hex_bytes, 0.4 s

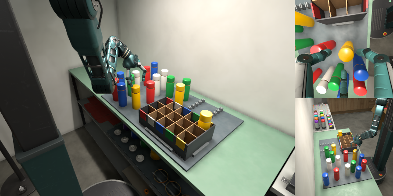R -71 425 896, 18 98 1, -98 18 -7, 75, tips 0 -46 152, 40 23 152, -40 23 153. Base. Camera 632, 0 52 85, 100 0 0

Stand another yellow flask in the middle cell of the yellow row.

7F181582E8008008007C5800800800800800800800800800800800800
